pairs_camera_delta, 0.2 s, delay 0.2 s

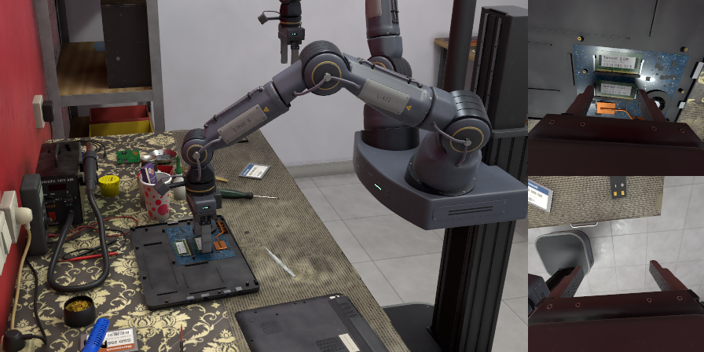R 80 -357 2006, -1 91 41, -23 -40 89, 110. L -141 143 1438, 0 91 41, -30 -39 87, 72. Base. Camera 747, 1 -91 -41

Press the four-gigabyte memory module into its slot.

R: position x=+0 y=+0 z=+0 rotation rx=+0.0 ry=+0.0 rz=+0.1 | L: position x=-3 y=+3 z=-3 rotation rx=-0.4 ry=-0.2 rz=+0.0 | base forward=+0 left=+0 turn_left=+0.0
